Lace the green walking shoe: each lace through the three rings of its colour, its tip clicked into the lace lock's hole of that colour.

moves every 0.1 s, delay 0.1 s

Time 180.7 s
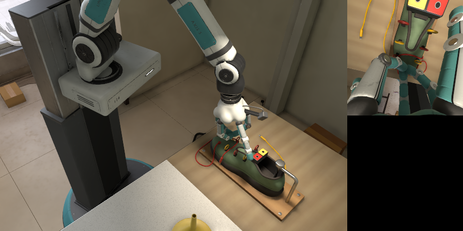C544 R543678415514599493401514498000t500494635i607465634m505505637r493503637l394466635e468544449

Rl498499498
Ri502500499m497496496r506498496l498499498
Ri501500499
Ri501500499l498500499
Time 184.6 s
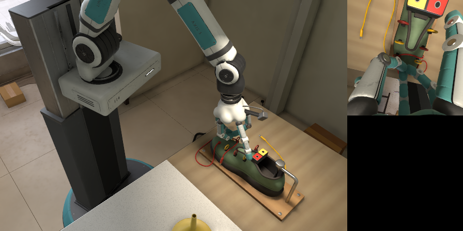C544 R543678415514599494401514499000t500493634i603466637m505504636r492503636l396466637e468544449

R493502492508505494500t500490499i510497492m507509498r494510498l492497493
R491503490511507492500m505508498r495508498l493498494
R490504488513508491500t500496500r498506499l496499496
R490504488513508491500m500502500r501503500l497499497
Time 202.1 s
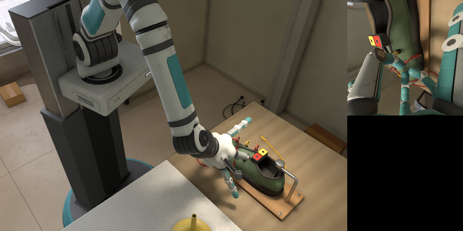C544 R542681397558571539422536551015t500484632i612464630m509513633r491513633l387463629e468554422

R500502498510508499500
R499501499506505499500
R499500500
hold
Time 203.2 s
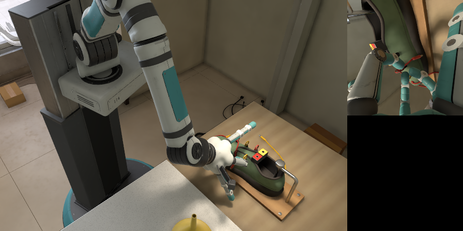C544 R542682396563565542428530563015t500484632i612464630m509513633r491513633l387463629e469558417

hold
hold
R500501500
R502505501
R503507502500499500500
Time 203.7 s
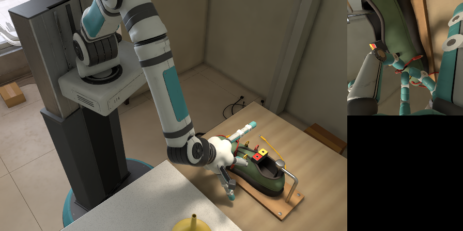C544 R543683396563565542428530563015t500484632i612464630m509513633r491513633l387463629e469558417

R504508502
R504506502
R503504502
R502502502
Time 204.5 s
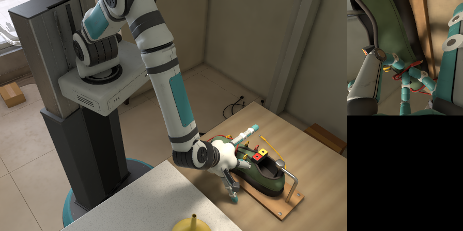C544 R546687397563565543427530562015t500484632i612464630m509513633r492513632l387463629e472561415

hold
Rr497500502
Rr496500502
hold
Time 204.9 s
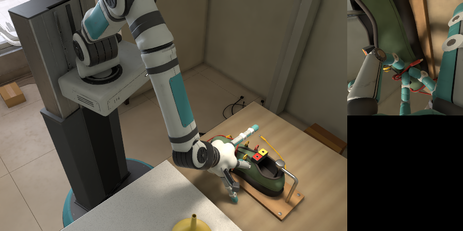C544 R546687397563565543427530562015t500484632i612464630m509513633r492513632l387463629e472561415

hold
hold
Rt500504500m497497500r500497501
Rt500505500m497496500r501496501
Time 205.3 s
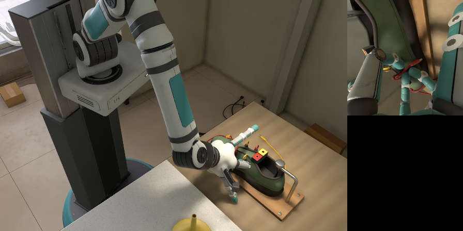C544 R545687397563565543427530562015t500484632i612464630m509512633r492513632l387463629e472561415

Rm497496500r502496501
Rt500505500m497495499r502495500
Rt500505500m496495499r502495500
Rt500505500m495495500r502495500
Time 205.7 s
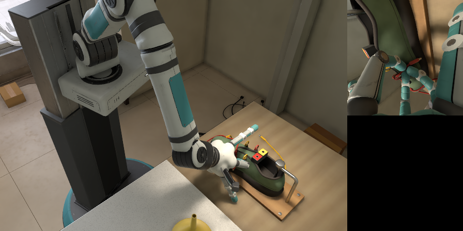C544 R545687397563565543427530562004t500491632i612464630m507508633r494510633l387463629e472561415

Rt500505500m494495501r503495501
Rt500505499m494494499r503494501
Rt500501499m494494498r504493501
Rr505492499
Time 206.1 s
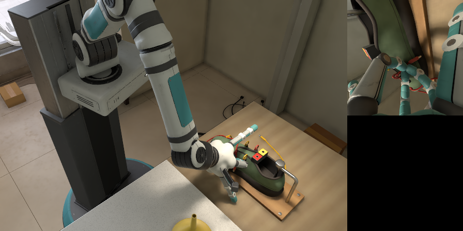C544 R545687397563565543427530562000t500493635i612464630m506505637r495507635l387463629e472561415

Rt500502497r505493498
R503501501500500500500t500505496i501500499m494498497r502497497l501500501
Rt500507495i498501501m493498496r503497496l503501503
Ri497501503l505502504
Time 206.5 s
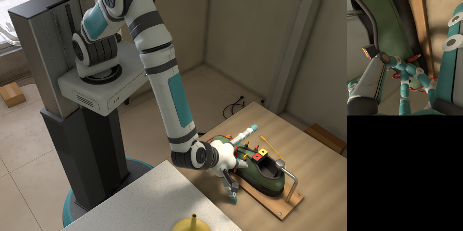C544 R545687397563565543427530562000t500491636i611464631m507502637r496505636l387463629e472561415

Ri497501503l505502505
Ri498500501l504502504
Ri498500501l506502504
Ri498500501l503501502
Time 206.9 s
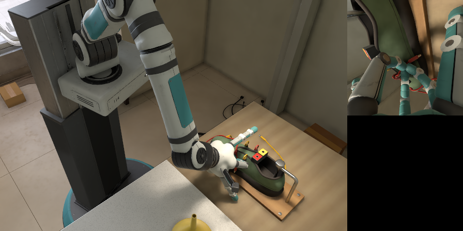C544 R545687397563565543427530562000t500492635i606465635m507503637r496506635l392465634e472561415

R502500502i496502503
Ri495502504
Ri495502503
hold
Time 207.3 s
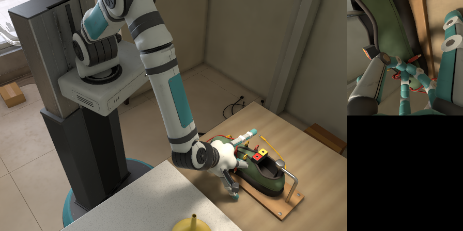C544 R545687397563565543427530562000t500492635i602467638m507503637r496506635l399467639e472561415

hold
hold
R501499501
R501498500
R500496500
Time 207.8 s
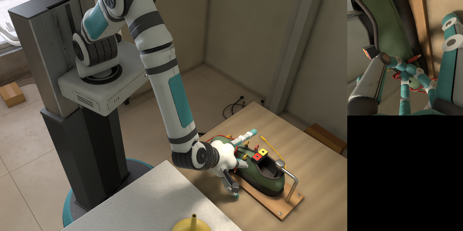C544 R545687397563565543427530562000t500492635i599468639m507503637r496506635l400467640e472561415

R500493499
R499490499
R499488499
R500488499
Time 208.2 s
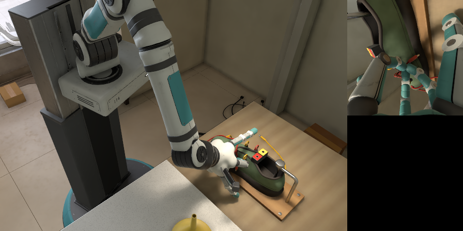C544 R545684396563565543427530562000t500492635i599468639m507503637r497507636l400467640e471560416

R500491499
R499494499i501500500l495498496
hold
Ri501500499l495498496
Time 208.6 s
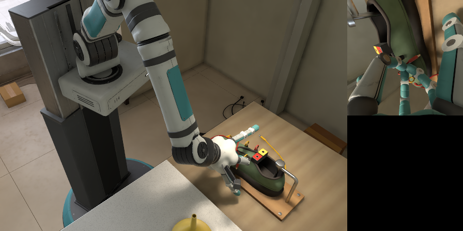C544 R545681395563565543427530562000t500492635i600468639m507503637r495505636l399467639e470558417

hold
Rl496499497
R499498500499499500500i501499500
R499496500498497500500
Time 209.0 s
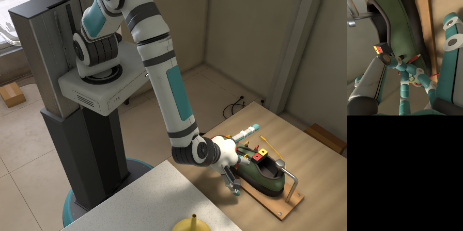C544 R545681395563565543427530562000t500492635i601468638m507503637r495505636l396466637e470558417

R499492500494495500500
R499488500491492501500
R499486501489489501500
R499485501487487501500r503497497
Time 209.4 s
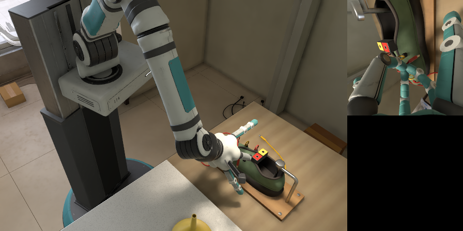C544 R545678395558570542421535551000t500492635i601467638m507503637r496505635l394466636e469556420

R499484500486487501500
R500485501487487501500
R501487502487487501500
R502490503486487501500
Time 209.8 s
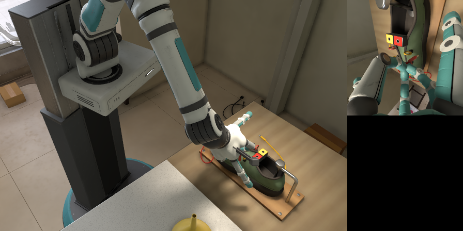C544 R545672395549579537413541527000t500492635i601467639m507503637r495505635l394466636e467551426

R502493505486487501500
R503494506487487501500
R504494506487487501500
R504495506487488501500
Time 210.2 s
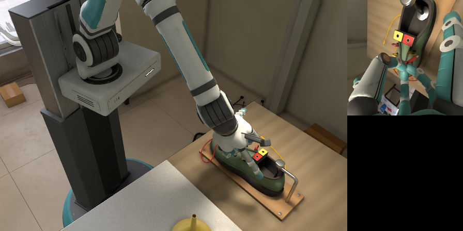C544 R546669397541587529409542500000t500492635i601467639m507503637r495505635l394466636e466548432

R503495506487488501500
R503495506486487501500
R503495507486487501500
R502495507487487501500
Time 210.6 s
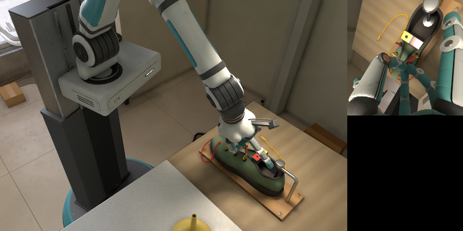C544 R548668399534592518411538474000t500492635i601467639m507503637r495505635l394466636e466546438

R502497507487487502500
R502498507487488501500
R501499508487488501500
R500499509486487501500
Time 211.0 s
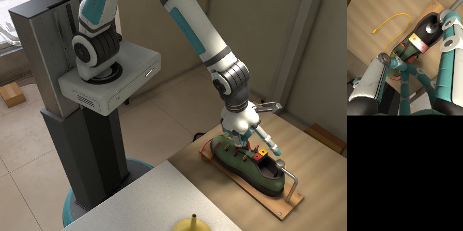C544 R549667402530595505418529451000t500493635i601467639m507503637r495505635l394466636e465544444

R500499509486487501500
R500501509487487501500
R500501508487488501500
R499501508487488501500
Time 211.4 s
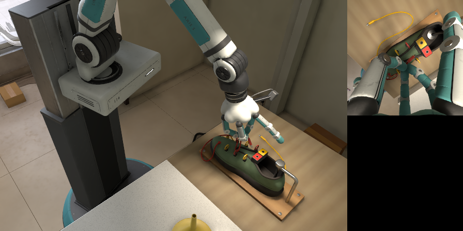C544 R550667406529595491429515431000t500493635i601467639m507503637r495505635l394466636e463542448

R500501508489489501500
R500503507491491501500
R500503505494494500500
R499503503497497500500
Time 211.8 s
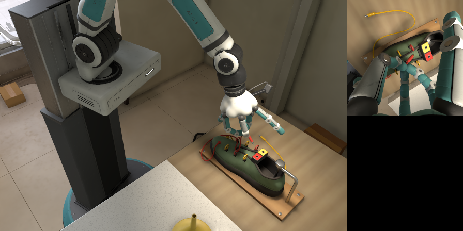C544 R551669409529594480440502420000t500493635i601467639m507503637r495505635l394466636e463541452

R499501501
R498500500
hold
hold
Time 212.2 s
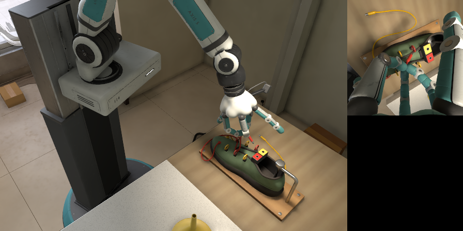C544 R551669409529593479442500419000t500493635i601467639m507503637r495505635l394466636e464541452

hold
hold
R498499499
hold
hold
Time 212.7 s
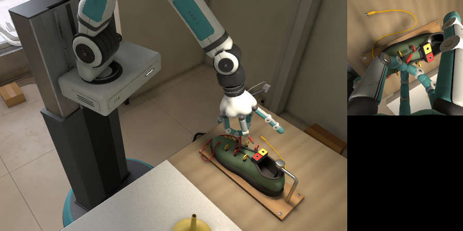C544 R551669409529593479441500419000t500493635i601467639m507503637r495505635l394466636e463541452

hold
hold
R501501499
R503502498
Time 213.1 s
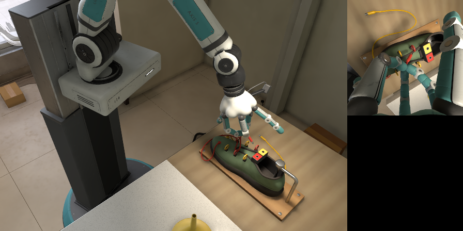C544 R551669409529593479441500419000t500493635i601467639m507503637r495505635l394466636e463541452

R505504498
R505504497
R504504496
R503504496
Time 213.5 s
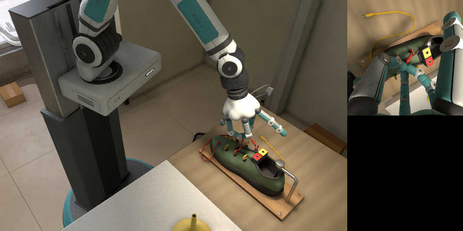C544 R553671408529593479441500419000t500493635i601467639m507503637r495505635l394466636e466543451

R503505496
R503504496
R503504496499500500500
R504504497498500501500
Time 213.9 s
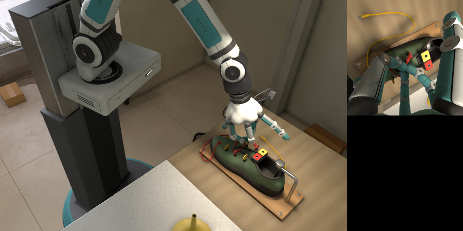C544 R555674406529593479441500419000t500493635i601467639m507503637r495505635l394466636e469544449

R505505496496500504500m494497496
R506505495495500506500
R506505496495500506500
R505505496496500505500
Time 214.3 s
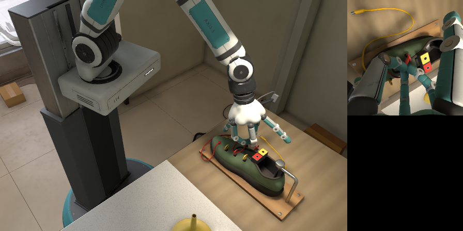C544 R556675406523594474442492419000t500494633i601467639m507504637r495505635l394466636e473546449

R505505495
R504502496499500501500
Rr504497497
hold
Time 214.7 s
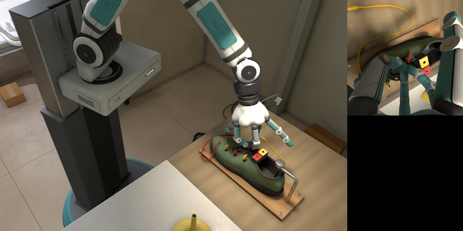C544 R558677404519594471442487419000t500493634i601467639m506504637r495504635l394466635e476548449

Ri499501500
R499499500r504498497
Rt500501497i503499498m497499496r502501497l499499499
Rt500495498i508497494m501504496r498506498l496499496
Rt500492498i510497492m504509498r496509498
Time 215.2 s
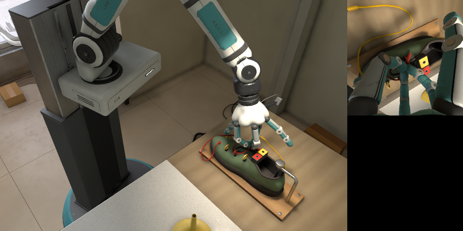C544 R558677404519594471442487419000t500492634i602467638m506505636r494505634l394465635e476548449

Rt500492499i509497492m503508497
Rt500495500i506498495
Rm501502499
hold
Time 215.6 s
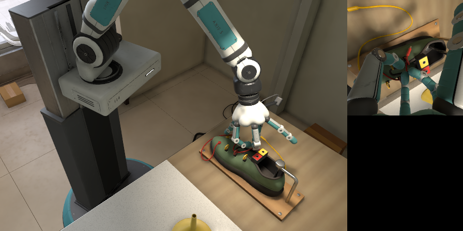C544 R558677404519594471442487419015t500484632i613463629m509513632r491513633l394466635e476548449

hold
R498497500
R497495501
R496490502
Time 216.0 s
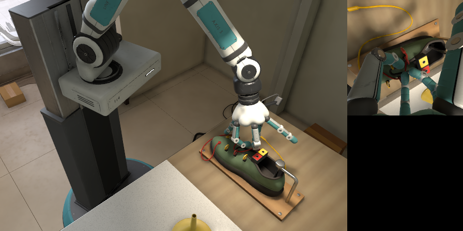C544 R558676404519594471442487419016t500484632i613463629m509513632r491513633l394466636e476548449

R495487502
R496487501
R497490500
hold
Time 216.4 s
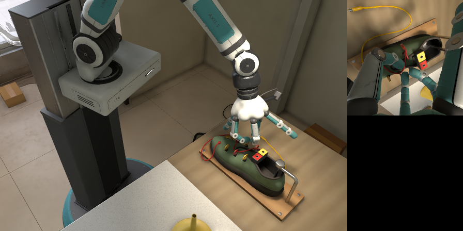C544 R557672405520594471442487419016t500484632i613463629m509513632r491513633l394466636e473546450

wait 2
R498499500
hold
R500498500500497502500
R501498499500492505500
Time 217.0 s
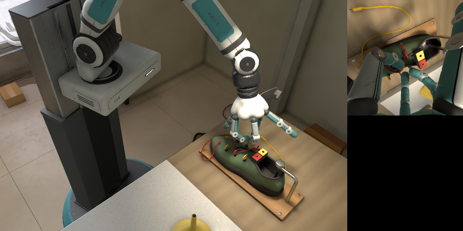C544 R556671405519594471442487419016t500484632i613463629m509513632r491513633l394466636e472545451

R503498499500486510500
R505497500500481514500
R507497501500478516500
R507498500499477516500
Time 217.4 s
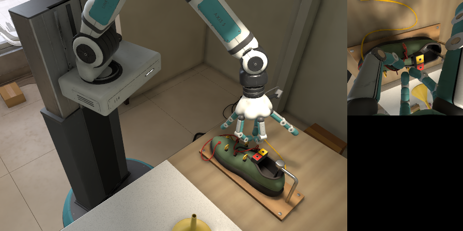C544 R558670405511596474462480410016t500484632i613463629m509513632r491513633l394466636e476547449

R506499500499477516500
R506500501498478516500
R508501502498478516500
R509503503497477516500
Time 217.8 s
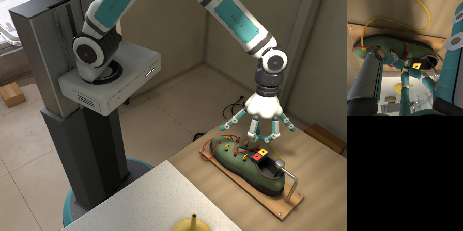C544 R561670406496596474500474403016t500484632i613463629m509513632r491513633l394466636e483552448

R508505502496477517500
R508506502496478517500
R506510500496478516500
R503514499495478516500
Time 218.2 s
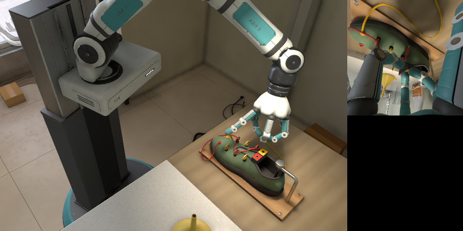C544 R565673407482592466540475412016t500484632i613463629m509513632r491513633l394466636e493559450

R500516497495480516500
R499516497495482515500
R498513497496486511500
R498508498497490507500
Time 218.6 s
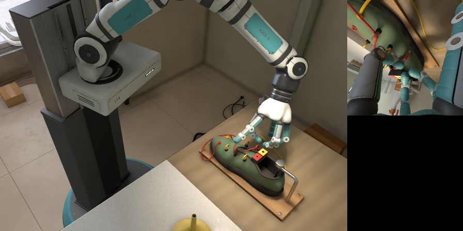C544 R566679405473584453570484430016t500484632i613463629m509513632r491513633l394466636e501567451

hold
R498500499500499501500
hold
hold
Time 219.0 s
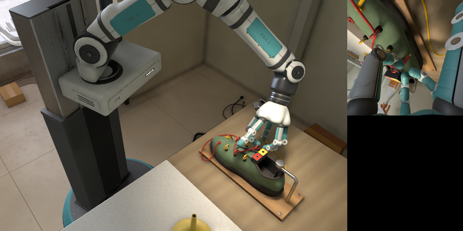C544 R566681405471581448577487437016t500484632i613463629m509513632r491513633l394466636e503569452

R499502500500501501500
R499506500500502502500
R499509500501502503500
R499509499501502503500
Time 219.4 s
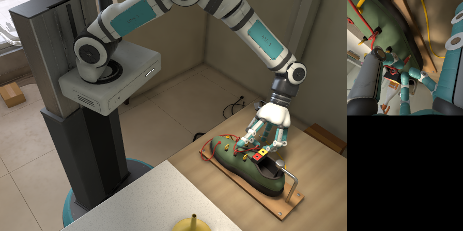C544 R565683405469580449576489436016t500484632i613463629m509513632r491513633l394466636e504571452

R498507497
R497504497500501501500
R497503498
R497502498
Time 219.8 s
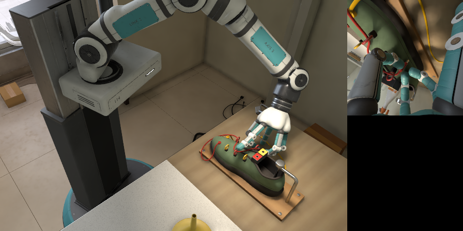C544 R565686404465580450575492434016t500484632i613463629m509513632r491513632l394466636e507575451

hold
hold
Rt500502500m499499500r499499501l493497493
Rt500505500m497496500r501496501
hold
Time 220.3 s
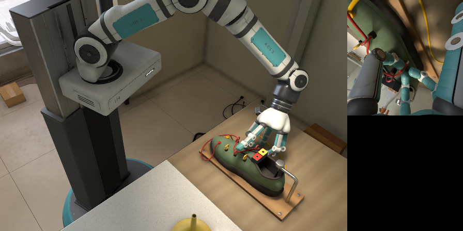C544 R565687404465579450575492435014t500485632i613463629m509512633r492512632l393465635e507575451

Rt500505500m497496500r502496500
Rt500505500m497496500r502496500
Rt500505500m496496499r502496500
Rt500499500m495495500r499499500
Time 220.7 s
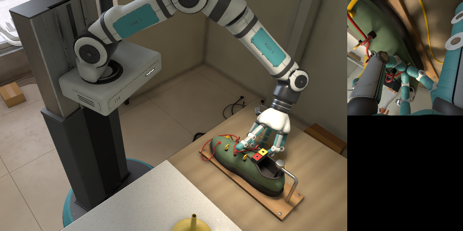C544 R565687404465579450575492435004t500491633i613463629m507508634r494509633l392465633e507575451

Rt500502498m498498498r501498498
Rt500505496i497501503m496497495r503495496l497499498
Rt500505497i495502505m497498496r503496497l499500499
Ri495502505l501501501
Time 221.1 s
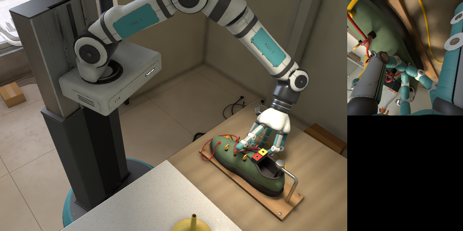C544 R565687404465579450575492435003t500491633i612464630m506506633r494509633l391464632e507575451

R498500499t500505496m496498497r503495496l504501503
R499499500i497501503l505502504
R501496502t500506495i497501502m496497496r504494495l505502504
R503494503i496501503m495497496l506502505
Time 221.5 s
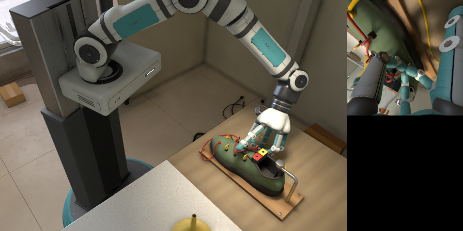C544 R565687404465579450575492434003t500491633i606466635m506506632r494509633l395466636e507575451

R503494503i497501502l506502504
R502496502i499500501r504494495l505502504
R500497501i499500500l503501502
Rl503501502
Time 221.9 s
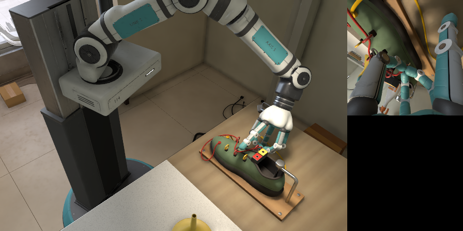C544 R567685405465580450575492434002t500491633i599468640m506505632r494509633l400468640e507575451

Rl500499500
R499499500
hold
R502499499500503498500
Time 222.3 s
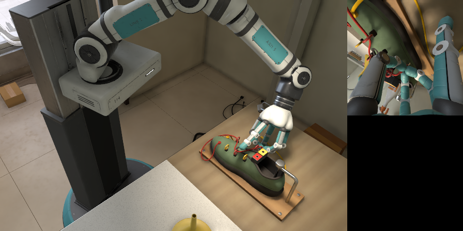C544 R567685405465580450575492434002t500491633i595469643m506505632r494509633l402468641e507575451

R505499498501506496500
R508500496502510495500
R511500495502513493500
R512500495502514492500
